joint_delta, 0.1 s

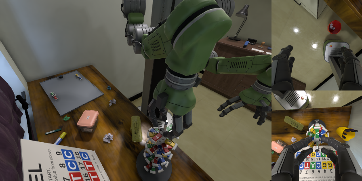R joints -26 48 37 31 109 160 83, 607 59 282, 0 0 -100, 61 79 0, 23, tips 19 -19 147, 18 19 147, -18 20 146, -18 -19 146. L joints 35 -36 84 70 106 164 161, 358 390 156, 0 0 -100, 0 -100 0, 126, tips 18 74 147, 18 -74 147, -18 -74 147, -18 74 147. Torso joints 692. Base. Camera 840 27 579, -76 -19 -63, -27 96 3

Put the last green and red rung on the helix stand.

R500533543433470533470500t500500500i500500500m500500500r500500500 B500500500
